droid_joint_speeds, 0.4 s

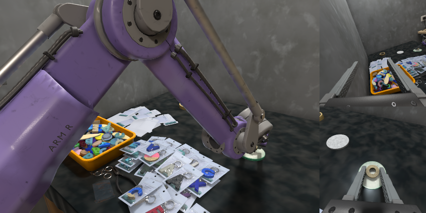R joints 57 48 136 34 43 143, 405 -753 38, 63 -40 -67, -54 -84 -1, 37. L joints 3 -7 127 91 51 71, 428 12 323, 66 -75 -8, -75 -63 -21, 80. Torso joints 278. Camera -191 -403 451, 92 -6 -38, -8 -100 -4

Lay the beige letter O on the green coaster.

[0.00, 0.07, 0.05, 0.00, 0.00, 0.00, 0.60, 0.00, 0.00, 0.00, 0.00, 0.00, 0.00, 0.00, 0.000]
